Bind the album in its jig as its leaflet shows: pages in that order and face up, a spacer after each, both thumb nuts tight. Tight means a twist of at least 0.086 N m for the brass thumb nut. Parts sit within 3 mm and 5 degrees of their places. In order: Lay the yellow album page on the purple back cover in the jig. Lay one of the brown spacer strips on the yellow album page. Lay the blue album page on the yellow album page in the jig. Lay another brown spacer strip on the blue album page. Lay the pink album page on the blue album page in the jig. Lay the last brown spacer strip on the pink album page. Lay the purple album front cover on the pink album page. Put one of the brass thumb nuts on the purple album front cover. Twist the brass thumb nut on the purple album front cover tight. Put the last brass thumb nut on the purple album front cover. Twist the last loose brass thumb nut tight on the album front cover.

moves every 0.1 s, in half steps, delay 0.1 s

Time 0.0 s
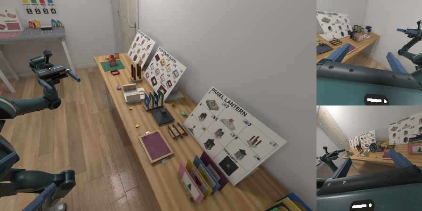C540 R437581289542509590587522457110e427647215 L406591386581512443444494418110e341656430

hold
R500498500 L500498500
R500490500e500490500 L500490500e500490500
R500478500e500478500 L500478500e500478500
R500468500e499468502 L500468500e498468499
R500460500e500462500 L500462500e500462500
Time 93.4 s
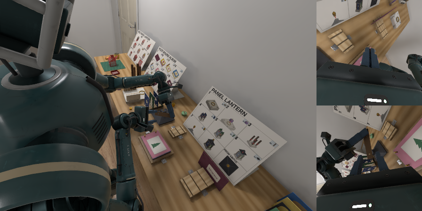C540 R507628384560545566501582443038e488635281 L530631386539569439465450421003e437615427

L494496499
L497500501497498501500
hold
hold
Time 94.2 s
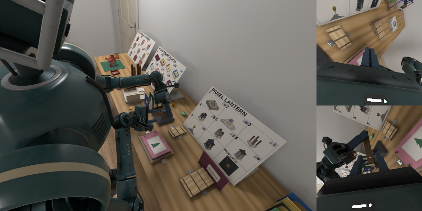C540 R509629386561545565501582443038e488634282 L528630386541567438470445422003e433615428

R528520530
R515512516
hold
R500500500
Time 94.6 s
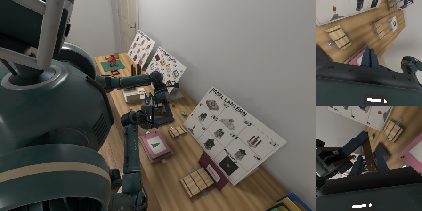C540 R515633392561545565500582443038e490633286 L528630386541567438470445422003e433615428

R500500500500500500462
hold
hold
hold
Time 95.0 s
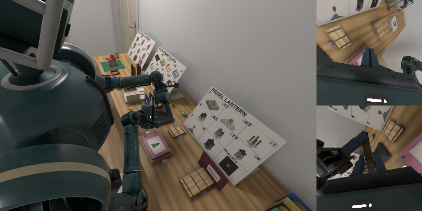C540 R515633392561545565500582443026e490633286 L528630386541567438470445422003e433615428

hold
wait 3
L500500500500500500520
hold
hold
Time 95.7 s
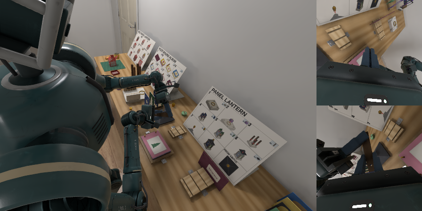C540 R515633392561545565501582443021e490633286 L528630386541566438470445422003e433615427

R500498500
hold
hold
R502504496 L495492506
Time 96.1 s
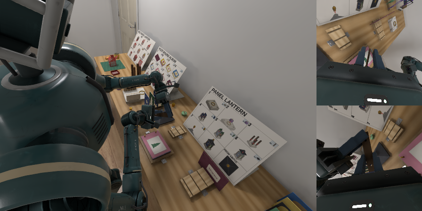C540 R515633392561545565500582443021e490633286 L528630386541567438470445422023e433615427

R504512491497498501500 L486478520
R507520485491496500500 L488470521503504499500
R506526483485492500500 L498470510506508496500
R501528483478486501500 L515482487511514496500
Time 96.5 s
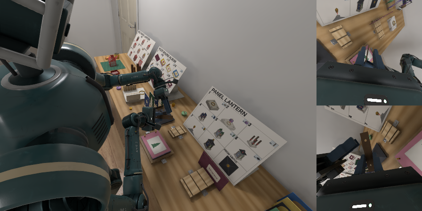C540 R516636390559548564502579439021e491633284 L526625389540567438468446422023e432613430

R492524488472482503500 L537500458516520494500
R489522491468482503500 L553510438519524493500
R488520492466482502500 L556514431519526493500
R488520492466480502500 L557514429521528492500
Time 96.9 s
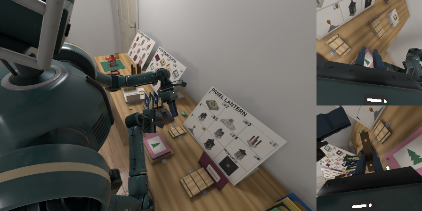C540 R514641387551562560509565424021e496631283 L534625380534573440454458422023e444612428

R488520492466480502500 L558514432521526492500
R489520491469482501500 L558514432519524491500
R487518490469482501500 L556514431519526491500
R487518490466480502500 L549512441517522492500
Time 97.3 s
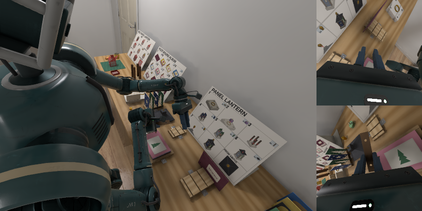C540 R512645385542576549521545413021e500628287 L547628364527580446437472428023e462611419

R489518491466480502500 L539508454514518493500
R489518491468482503500 L524506471509510495500e530494472
R487518490468482503500 Le512502483
R489518491469480501500 L503500499500500500500
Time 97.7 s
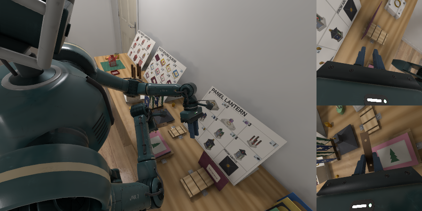C540 R509649383535587534533523408021e503624293 L554630355524583451428482433023e474607411

R490520489469482501500
R492524490473484501500
R493534492479488502500
R495536497487494500500
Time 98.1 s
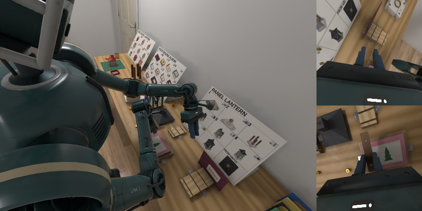C540 R507655381531593519545503411021e504621298 L554630355524583450428481433023e474608410

R498530499
R500520500500498500500
R501510498
R500504500
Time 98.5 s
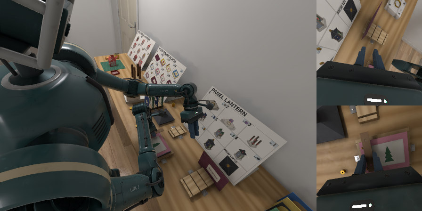C540 R507660381530594516547500412021e503621299 L554630356524583450428481433023e474608410

R500502500
hold
hold
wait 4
R487502505
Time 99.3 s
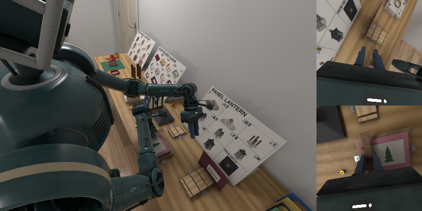C540 R507661381530594516547500412021e503621299 L554630356524583450428481433023e474608410

R474504508
R472504509
R477502507
R487502505
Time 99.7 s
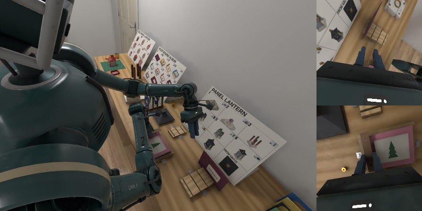C540 R501661382530594516547500412021e500622301 L554630356524583450428481433023e474608410

R495504502
R498504499
R500504500
R500506500
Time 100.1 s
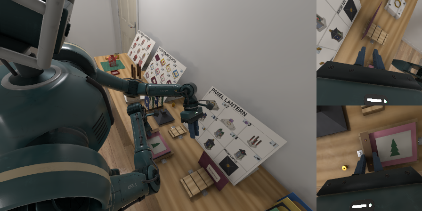C540 R501662382530594516547500412021e500622301 L554630356524583450428481433023e474608410

R500508500
R500508500
R500508500
hold
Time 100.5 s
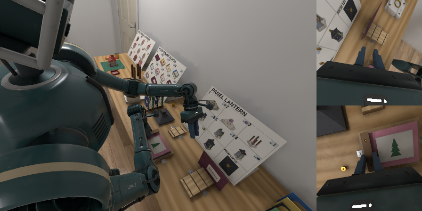C540 R501664383530594516547500412021e499622301 L554630356524583450428481433023e474608410

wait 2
R500502500
R500504500500500500515
R500504500500500500512
hold
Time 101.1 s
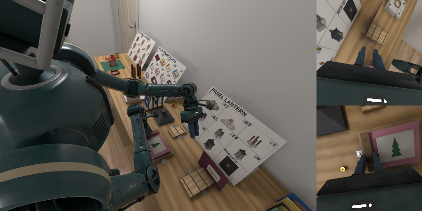C540 R501665383530594516547500412023e499622301 L554630356524583450428481433023e474608410

hold
hold
hold
R501488498
R501476498
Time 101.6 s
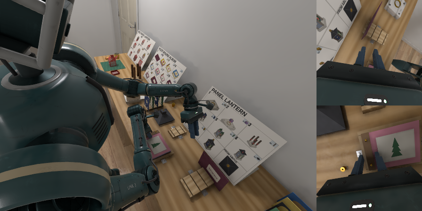C540 R501665382530594516547500412033e499622301 L554630356524583450428481433023e474608410

R502462501
R503456497 L501500498
R509466480 L510502487503506497500
R517484459502500501500 L523506473508512497500
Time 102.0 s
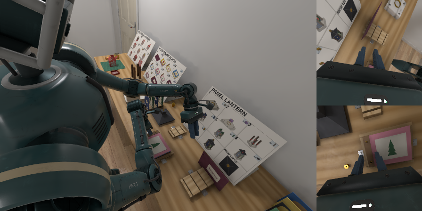C540 R501656382530594516547500412033e501621301 L554630355524583451428482434023e474608410

R525490432507500503500e522522429 L538510456513516495500
R527490413514500504500 L550512444517520492500
R524490405522498506500 L553512438519524493500
R518490407528496506500 L551510442519524493500
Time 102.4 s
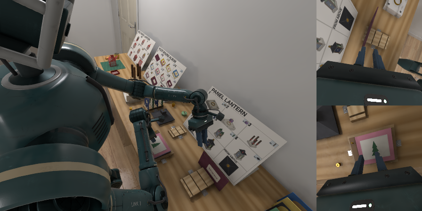C540 R506654366528593524548508412033e506625287 L563632345521587456418491443023e483603402

R512492426525496507500 L541508455514518493500
R506494448520496505500 L527506470509510495500
R503498475 L514504484505506498500
R502500492502500501500 L508500493
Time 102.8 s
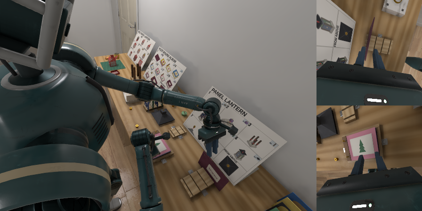C540 R508652351524588540549525417033e509626260 L571634336519591462412499452023e492596390

hold
hold
hold
L508530486
L516560474
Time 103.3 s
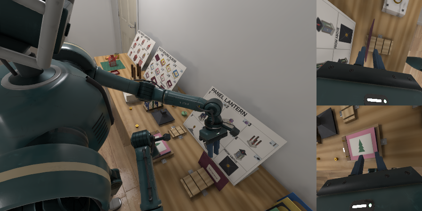C540 R508652351523588541549525417033e509626258 L571634335519591463412500453023e493595388

L517568468
L515560472
L511552476
L508544482
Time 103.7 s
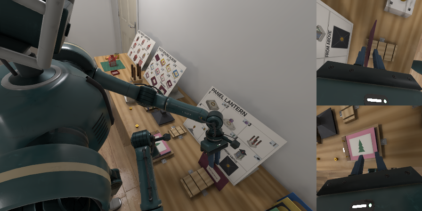C540 R508652351523588540549525417033e509626258 L575647329519591463412499453023e494595378

L505524489501500498500
hold
L502500501
L502500501500500500478
